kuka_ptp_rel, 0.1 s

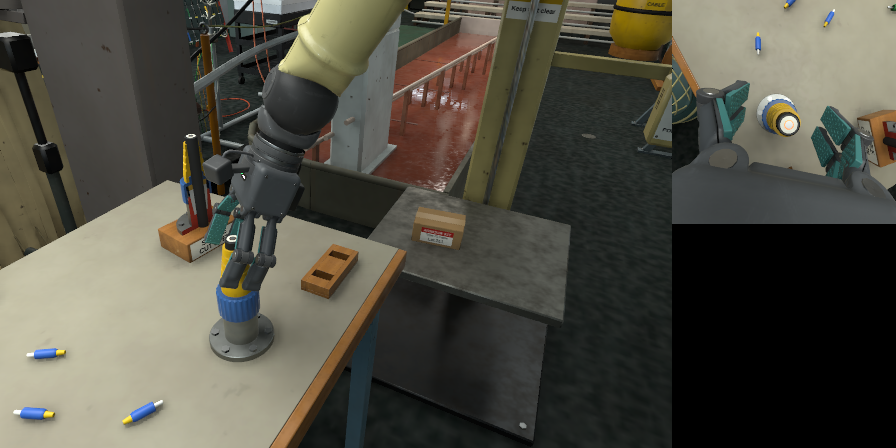R joints 134 18 5 102 19 -28 83, 782 -227 149, 15 40 -91, 94 -34 0, 90. Torso joints 674. Camera 346 19 513, 60 -60 -53, -69 -72 4

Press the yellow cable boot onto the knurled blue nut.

PTP_REL {A1 1.96, A2 0.29, A3 -1.16, A4 0.42, A5 -0.32, A6 -1.54, A7 0.02}
GRIP(90.7)
